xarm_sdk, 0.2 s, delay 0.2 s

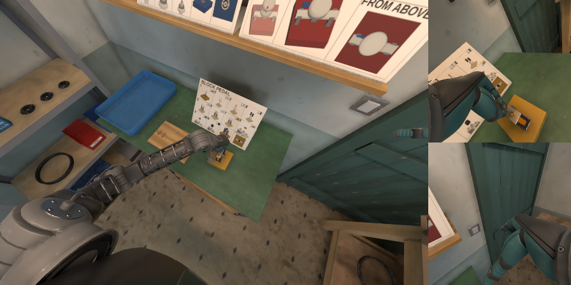R 539 -258 612, 49 29 -82, 50 -87 0, 96, tips 15 -12 123, 21 106 124, 4 106 125, -13 107 122. L 492 151 145, 1 0 -100, -90 44 -1, 3, tips 16 -34 124, 16 -59 124, 6 -44 70, -10 -41 62. Base. Head 31 64. Camera 213 32 846, 38 22 -90, 51 -86 0
right.set_servo_cartesian([539.1, -257.9, 612.1, -179.8, -34.8, 29.9])
right.set_gripper_position(850)
right.move_thumb(15.0, -12.0, 123.1)
right.move_index(21.1, 105.7, 124.2)
right.move_middle(3.9, 106.3, 125.3)
right.move_ring(-12.5, 106.7, 121.6)
left.set_servo_cartesian([492.1, 150.6, 145.1, -179.7, 0.2, -116.0])
left.set_gripper_position(24)
left.move_thumb(15.5, -33.7, 123.9)
left.move_index(16.2, -59.1, 124.5)
left.move_middle(6.3, -43.7, 69.7)
left.move_ring(-9.9, -41.1, 61.7)
base.move(0.0, 0.0, 0.0)
head.move(30.5, 63.9)

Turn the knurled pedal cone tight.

right.set_servo_cartesian([539.1, -258.0, 612.3, -179.8, -34.8, 29.9])
left.set_servo_cartesian([491.6, 149.9, 144.7, -179.9, 0.5, -156.1])
left.set_gripper_position(0)
left.move_thumb(16.5, -43.7, 120.8)
left.move_index(16.8, -51.0, 122.3)
left.move_middle(6.3, -43.6, 65.1)
left.move_ring(-9.9, -41.8, 57.1)
